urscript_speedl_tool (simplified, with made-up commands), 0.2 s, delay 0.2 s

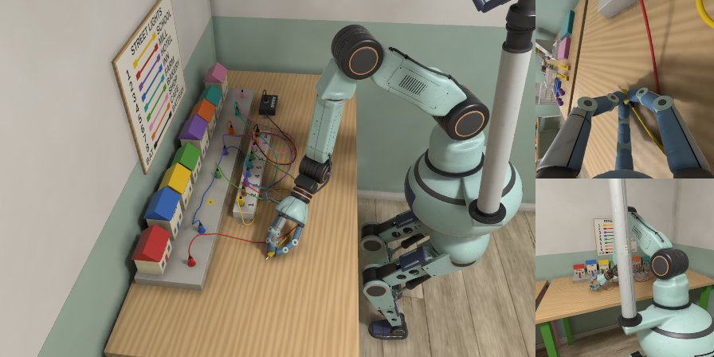R -3 1005 773, -48 57 -67, 33 82 47, 8, tips 0 -9 146, 12 5 148, -12 5 148. Base. Camera 1790, -1 69 72, 100 2 0

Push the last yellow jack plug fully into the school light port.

speedl(in_tool([0.003, -0.052, -0.038, 0.00, 0.00, 0.00]), a=5)
rq_move(255)
set_thumb([0.000, -0.037, 0.025])
set_index([0.042, 0.025, 0.035])
set_middle([-0.039, 0.026, 0.035])
set_base([0.000, 0.000, 0.00])
